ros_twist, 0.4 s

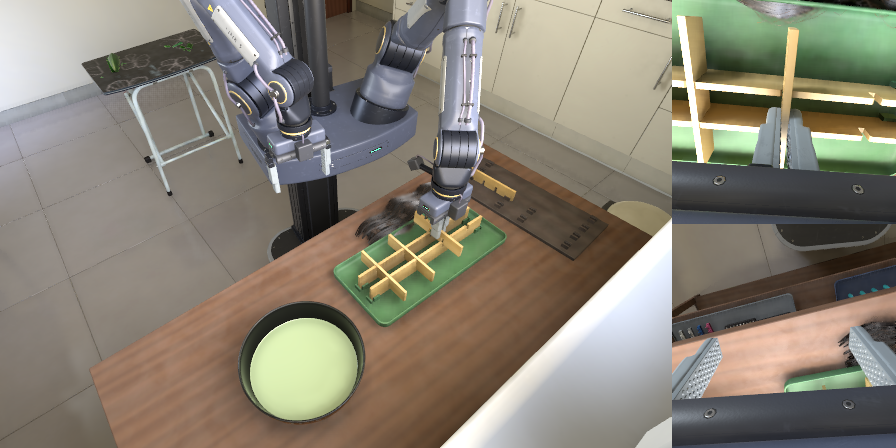R 279 -200 163, 0 0 -100, 0 100 0, 110. L 494 28 66, -1 0 -100, -16 99 0, 5. Base. Camera 946 -443 748, -62 30 -72, 47 88 -4

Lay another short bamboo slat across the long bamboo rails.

right_twist: {linear: {x: 0.000, y: 0.000, z: 0.000}, angular: {x: 0.00, y: 0.00, z: 0.00}}
right_gripper: {position: 0.110}
left_twist: {linear: {x: 0.000, y: 0.000, z: -0.052}, angular: {x: 0.00, y: -0.02, z: 0.00}}
left_gripper: {position: 0.000}
cmd_vel: {linear: {x: 0.000, y: 0.000}, angular: {z: 0.000}}
